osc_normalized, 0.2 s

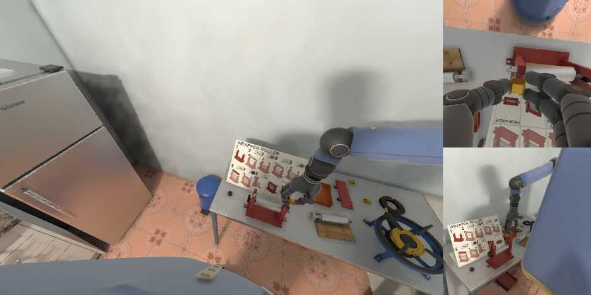R 552 -153 221, -1 3 -100, -8 100 3, 17, tips 0 -20 176, 15 20 178, -15 19 178. Camera 133 27 876, 66 28 -70, 38 -92 0

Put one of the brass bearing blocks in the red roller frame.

[0.008, 0.026, -0.026, 0.004, -0.005, 0.010, 0.96, 0.000, 0.000, 0.000, 0.000, 0.000, 0.000, 0.000, 0.000, 0.000]
